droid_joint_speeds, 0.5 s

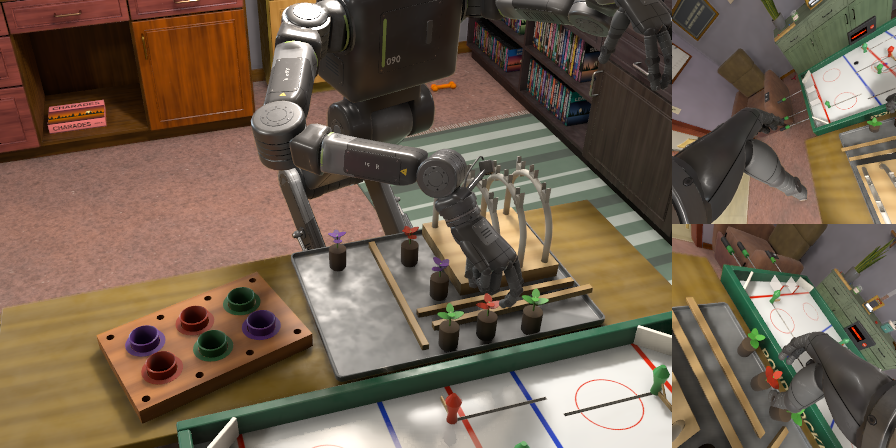R joints 78 39 -77 76 63 -57 25, 640 -209 110, 0 0 -100, 97 26 1, 50, tips 15 14 124, 24 79 125, 6 80 125, -10 40 66, -22 40 59. L joints 100 10 -48 66 47 -106 38, 599 81 426, -1 0 -100, -100 0 1, 96, tips 15 12 123, 21 -106 124, 4 -106 125, -13 -107 122, -28 -104 102. Torso joints 286. Base. Camera 1406 -931 979, -71 40 -58, 50 87 -2

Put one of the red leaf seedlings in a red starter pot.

[-0.17, -0.04, -0.02, -0.09, -0.11, 0.17, 0.01, 0.54, 0.000, 0.011, 0.000, 0.000, -0.013, 0.000, 0.000, -0.011, 0.000, 0.000, 0.000, 0.000, 0.000, 0.000, 0.000, 0.00, 0.00, 0.00, 0.00, 0.00, 0.00, 0.00, 0.00, 0.000, 0.000, 0.000, 0.000, 0.000, 0.000, 0.000, 0.000, 0.000, 0.000, 0.000, 0.000, 0.000, 0.000, 0.000, 0.000, 0.000, 0.000, 0.000]
